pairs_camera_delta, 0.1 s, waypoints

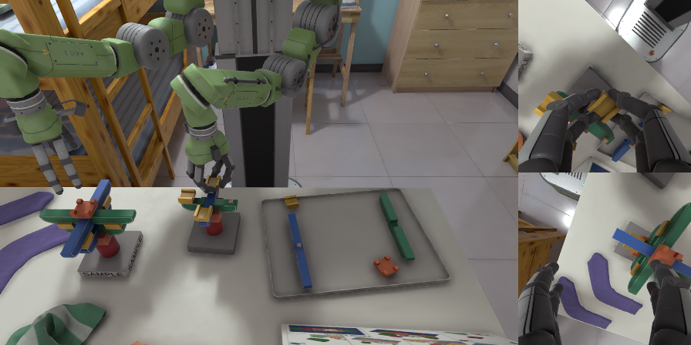R -433 -18 707, 3 73 69, 44 61 -66, 126, tips 18 -74 147, 18 74 147, -18 74 147, -18 -74 147. L -113 23 775, 3 72 69, 80 -43 42, 8, tips 19 11 146, 18 -13 146, -18 -13 146, -18 13 146. Base. Camera 688, -3 -73 -69

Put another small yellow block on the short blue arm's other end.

R: position x=+0 y=+0 z=+0 index index_x=+0 index_y=+0 index_z=+0 middle middle_x=+0 middle_y=+0 middle_z=+0 | L: position x=+0 y=+1 z=+1 rotation rx=-0.1 ry=-0.1 rz=+0.0 grip=-8 thumb thumb_x=+0 thumb_y=+1 thumb_z=+0 index index_x=+0 index_y=-1 index_z=+0 middle middle_x=+0 middle_y=-1 middle_z=+0 ring ring_x=+0 ring_y=+1 ring_z=+0 | base forward=+0 left=+0 turn_left=+0.0
